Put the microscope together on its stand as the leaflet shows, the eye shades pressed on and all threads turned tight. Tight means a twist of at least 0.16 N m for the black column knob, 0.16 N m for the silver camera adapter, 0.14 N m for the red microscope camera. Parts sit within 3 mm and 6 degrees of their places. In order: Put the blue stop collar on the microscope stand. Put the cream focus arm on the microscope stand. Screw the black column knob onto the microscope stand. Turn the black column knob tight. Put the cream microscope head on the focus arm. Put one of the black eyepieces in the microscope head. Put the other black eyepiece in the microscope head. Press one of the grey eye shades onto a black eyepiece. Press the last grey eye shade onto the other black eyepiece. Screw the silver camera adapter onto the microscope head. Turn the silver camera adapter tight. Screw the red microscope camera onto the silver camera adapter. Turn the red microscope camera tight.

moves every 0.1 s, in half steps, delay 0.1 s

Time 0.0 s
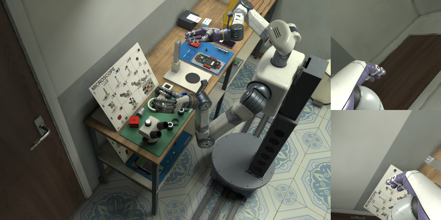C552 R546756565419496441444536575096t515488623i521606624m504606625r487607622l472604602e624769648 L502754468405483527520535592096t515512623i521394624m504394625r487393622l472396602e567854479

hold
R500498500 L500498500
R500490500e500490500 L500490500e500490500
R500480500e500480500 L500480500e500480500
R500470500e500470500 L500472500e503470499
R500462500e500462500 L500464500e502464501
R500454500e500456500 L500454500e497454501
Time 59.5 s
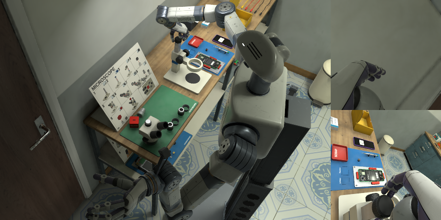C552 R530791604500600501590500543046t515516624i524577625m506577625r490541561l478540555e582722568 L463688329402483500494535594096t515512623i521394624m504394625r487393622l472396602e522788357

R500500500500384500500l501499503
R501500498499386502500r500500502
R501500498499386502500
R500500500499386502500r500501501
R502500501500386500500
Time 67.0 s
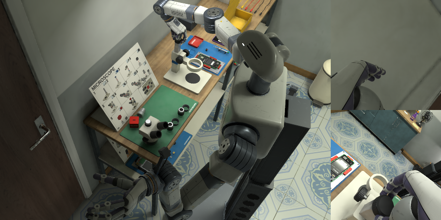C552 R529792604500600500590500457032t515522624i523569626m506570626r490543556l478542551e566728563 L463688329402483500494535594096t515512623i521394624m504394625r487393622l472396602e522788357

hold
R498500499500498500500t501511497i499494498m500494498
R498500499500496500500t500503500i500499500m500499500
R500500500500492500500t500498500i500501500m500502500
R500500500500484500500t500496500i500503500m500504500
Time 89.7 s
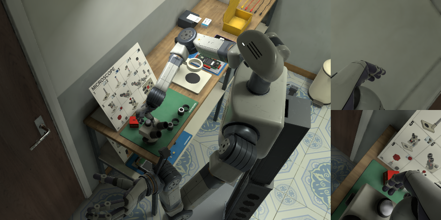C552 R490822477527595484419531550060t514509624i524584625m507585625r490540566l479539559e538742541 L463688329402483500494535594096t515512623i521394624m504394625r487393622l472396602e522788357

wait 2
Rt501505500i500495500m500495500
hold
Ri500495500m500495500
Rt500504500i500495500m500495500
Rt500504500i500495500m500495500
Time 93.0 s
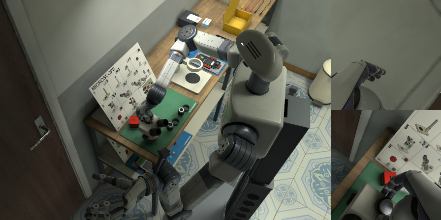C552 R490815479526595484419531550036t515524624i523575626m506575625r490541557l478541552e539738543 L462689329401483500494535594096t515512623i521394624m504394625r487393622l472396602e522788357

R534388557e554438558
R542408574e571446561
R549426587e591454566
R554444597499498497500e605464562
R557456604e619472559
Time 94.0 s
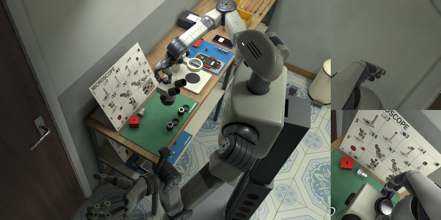C552 R512785519526595484418530548036t515524624i523575625m507575625r490542556l478542551e584720569 L462688329402483500494535594096t515512623i521394624m504394625r487393622l472396602e522788357

R561480606501498498500
R561482606
R560480607
R561482606499498497500
R562482607
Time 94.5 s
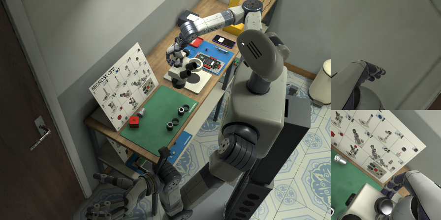C552 R527781545526595485417530547036t515524624i523575625m507575625r490542556l478542551e613719568 L462688329402483500494535594096t515512623i521394624m504394625r487393622l472396602e522788357

R562482607
R561484606
R559488605e554504476
R558492602e544508477
R553498594499498497500e532508484
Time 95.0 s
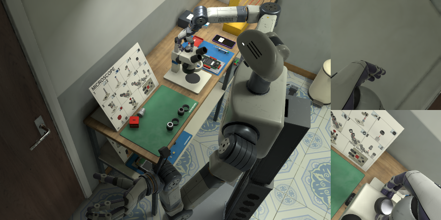C552 R541779572527595485417531547036t515524624i523575625m507575625r490542556l478542551e632718562 L463688329402483500494535594096t515512623i521394624m504394625r487393622l472396602e522788357

R546506583
R534522560
R521530536
R508520514
hold
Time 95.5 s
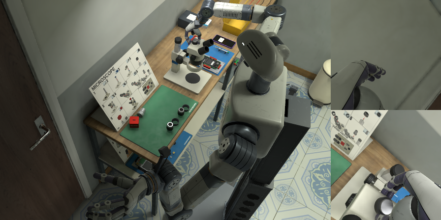C552 R552784590528595485417532546036t515524624i523575625m507575625r490542556l478542551e636719560 L463688329402483500494535594096t515512623i521394624m504394625r487393622l472396602e522788357

R499494497
R500492496500500500500
hold
hold
R499494497500500500500
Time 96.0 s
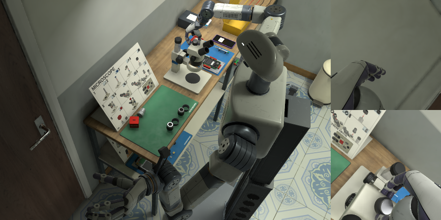C552 R552785590527595485417531546036t515524624i523575625m507575625r490542556l478542551e636719560 L462688329402483500494535594096t515512623i521394624m504394625r487393622l472396602e522788357

R500494496501498503500
R503494495501498505500
R505496496
R502500497501500503500
R499506497
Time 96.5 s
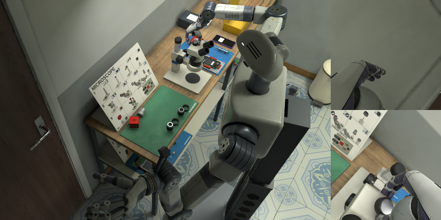C552 R552786590524596486415528545036t515524624i523575625m507575625r490542556l478542551e638719559 L462688329402483500494535594096t515512623i521394624m504394625r487393622l472396602e522788357

R499508497
R498510499
R499514497
R499520497
R501530498
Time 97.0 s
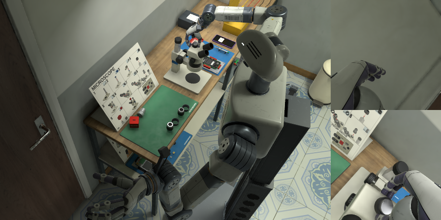C552 R552790590524596486415527545036t515524624i523575625m507575625r490542556l478542551e638719559 L462688329402483500494535594096t515512623i521394624m504394625r487393622l472396602e522788357

R500534500
R500530500
R498520499
R499508497
hold
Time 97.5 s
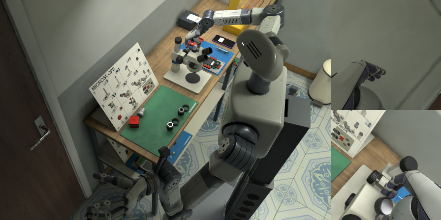C552 R552798590524596486415527545036t515524624i523575625m507575625r490542556l478542551e636719560 L462688329402483500494535594096t515512623i521394624m504394625r487393622l472396602e522788357

hold
hold
R501504498500500500500t504534488i499482496m498482494r500501500
Rt501512497i500494499m499494498
Rt500499500i500501500m500501500r500499500
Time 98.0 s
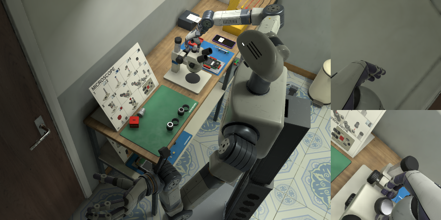C552 R552798590523596486415527545036t515524624i523574625m507574625r490542556l478542551e635719561 L462688329402483500494535594096t515512623i521394624m504394625r487393622l472396602e522788357

R501500498t500497500i500503500m501503500r500499500
R495476497497498501500t500495500i500505500m501505500
R486452492495496501500t501485500i500513500m500512500r500500503l501499504e502506497
R472458465486488504500t501485499i500510500m500509500r500499503l500499503e496506502
R463486436478482506500t501491500i500503500m499502500r500499507l501498506e484508507
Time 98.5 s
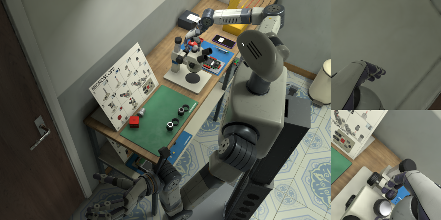C552 R551794589523596485414527544050t514517624i523581626m507581626r490541557l478541552e636719560 L462688329402483500494535594096t515512623i521394624m504394625r487393622l472396602e522788357

R461514421470476508500t500499500i500496500l500499503
R461526424467474508500t500503500l500500503
R466530429466474510500r500500502l500500502
R469532431466474510500t500502500r500500502
R471532434466474510500r500500502
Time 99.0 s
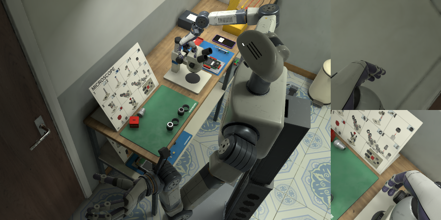C552 R542796572522592468407529520059t515510624i523583626m506583626r490540564l478540557e630720563 L462688329402483500494535594096t515512623i521394624m504394625r487393622l472396602e522788357

R471532434467474508500l501500501
R472532437467474508500r500500501
R471534439466474510500
R471536439466474510500
R470536436466474510500
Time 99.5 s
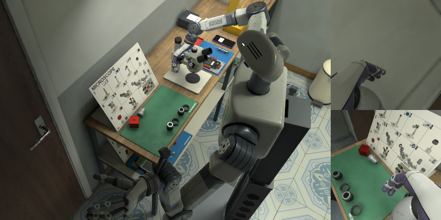C552 R535803555525582448403524491058t515511624i523583626m506583626r490540566l479539559e617721567 L462688329402483500494535594096t515512623i521394624m504394625r487393622l472396602e522788357

R470534433467474508500
R469536431467474508500
R466540424467474508500e420554497
R464542420467476508500e427572489
R466544417472478509500e436580483
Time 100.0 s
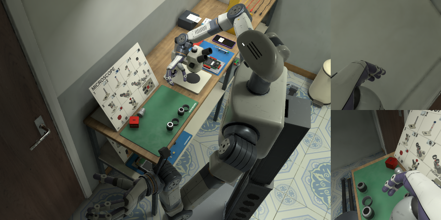C552 R528812538533567434407511464058t515511624i523583626m506583626r490540566l479539559e596728569 L463688329402483500494535594096t515512623i521394624m504394625r487393622l472396602e522788357

R467544415477482507500e450578478
R465548410486490504500e464578474
R464554400e475576471
R465556398e482574468
R470558401e485574466
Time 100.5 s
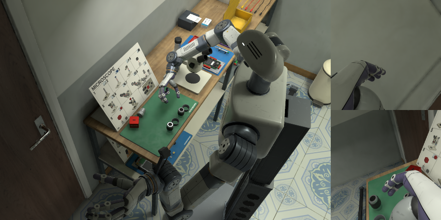C552 R520823516539557428412500452058t515511624i523583626m506583626r490540566l479539559e584747564 L463688329402483500494535594096t515512623i521394624m504394625r487393622l472396602e522788357

R479560413e492574463
R491560429e496566463
R497540459e501542475
R500516484
hold
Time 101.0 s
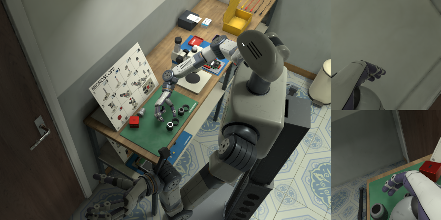C552 R516836497539557428412500452058t515511624i523583626m506583626r490540566l479539559e582763555 L462688329402483500494535594096t515512623i521394624m504394625r487393622l472396602e522788357

hold
R505516491
R510530483
R514540476
R512538479
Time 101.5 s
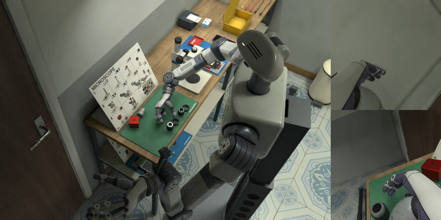C552 R517839495539557428412500452058t515511624i523583626m506583626r490540566l479539559e582765554 L463688329402483500494535594096t515512623i521394624m504394625r487393622l472396602e522788357

R509532480
R507522488
R505512491502500501500
hold
hold
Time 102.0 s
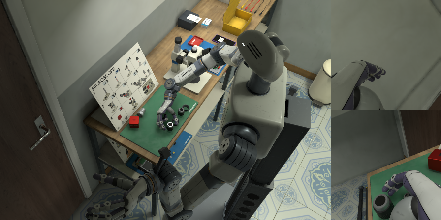C552 R519846491539557428412500452058t515511624i523583626m506583626r490540566l479539559e582769551 L463688329402483500494535594096t515512623i521394624m504394625r487393622l472396602e522788357

hold
Rt500505500i500495500m500495500
hold
Rt500505500m500495500
Rt500504500i500495500m500494500
Rt500504500i500495500m500494500
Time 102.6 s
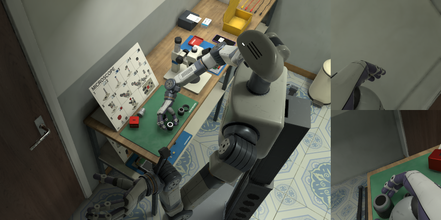C552 R519846491539558428412500452050t515515624i523579626m506579626r490540566l479539559e582769551 L463688329402483500494535594096t515512623i521394624m504394625r487393622l472396602e522788357

Rt500504500i500495500m500494500
Rt500504500i500494500m500494500
Rt500504500i500494500m500494500
Rt500504500i500494500m500499500
Rt500504500i500494500
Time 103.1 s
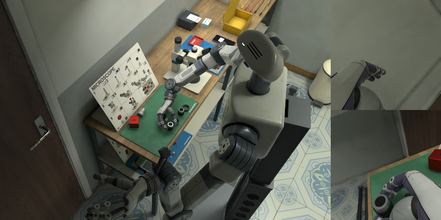C552 R519846491539558428412500452035t515520624i523570626m506570626r490540566l479539559e582769551 L463688329402483500494535594096t515512623i521394624m504394625r487393622l472396602e522788357

Rt500501500i500499500m500498499
Rt500512498i499493498m500492498r500500499l500500499
Rt502523493i499488496m499486495r500500497l500500497
Rt503532489i498484495m499484494
Rr500500497
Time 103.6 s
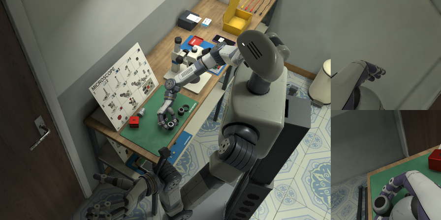C552 R519846491539558428412500452031t515522624i524567625m506569625r490540565l479540558e582769551 L463688329402483500494535594096t515512623i521394624m504394625r487393622l472396602e522788357

Rt503531490i498484495m500484494r500500497l501501498
Rl501501498
Rr500500497l500501498
hold
Rr500500497l500500498
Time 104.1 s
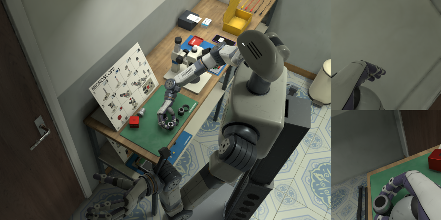C552 R519846491539558428412500452030t516523624i524567625m507568625r490540560l479541554e582769551 L463688329402483500494535594096t515512623i521394624m504394625r487393622l472396602e522788357

R499486502
R501464503502496501500r500501498l500501498
R509442512506490501500
R523432528511480502500e506438541
R536430542515472502500r499501499l500500499
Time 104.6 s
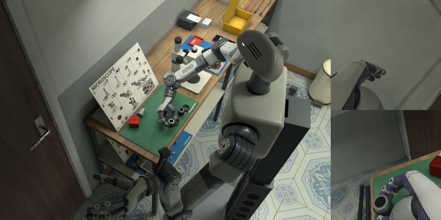C552 R520839492541560431414501449030t516523624i524566625m507568625r491541557l478542552e583765554 L462688329402483500494535594096t515512623i521394624m504394625r487393622l472396602e522788357

R542434551518466501500
R544444552521464501500
R544448552521462501500r500501499
R541452548520462502500
R541456545520462502500
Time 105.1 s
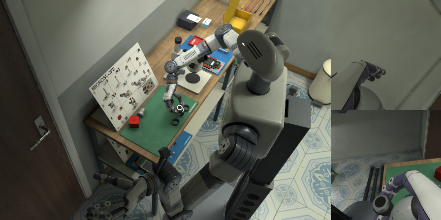C552 R531825505556570456432509427030t516523624i524566625m507568625r490542556l478541551e586750563 L463688329402483500494535594096t515512623i521394624m504394625r487393622l472396602e522788357

R542460543520462502500
R540462542521462501500
R538462541521462501500
R538464541520462502500
R538464541520464502500
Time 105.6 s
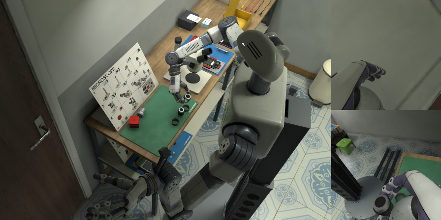C552 R541815517564576488457522412030t516523624i524566625m507568625r490542556l478541551e589741566 L463688329402483500494535594096t515512623i521394624m504394625r487393622l472396602e522788357

R538466541520464502500
R539466540520464502500
R539468540521462501500
R539466540522462502500
R539466540521464503500
